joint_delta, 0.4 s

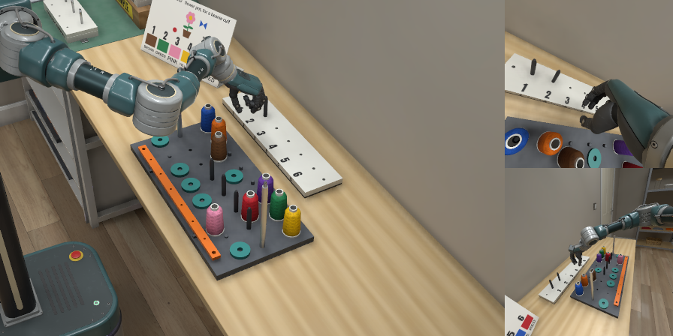R joints 77 54 -91 102 44 -66 74, 601 -213 945, 0 0 -100, 97 -23 0, 21, tips 15 29 124, 24 64 125, 7 65 126, -10 41 66, -21 39 60. Torso joints 749. Base. Camera -129 -1621 2140, 35 66 -67, 89 -45 2

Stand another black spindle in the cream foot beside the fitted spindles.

R460667505654473524508499t500501500i500500500r500500499l501500499 B500500500
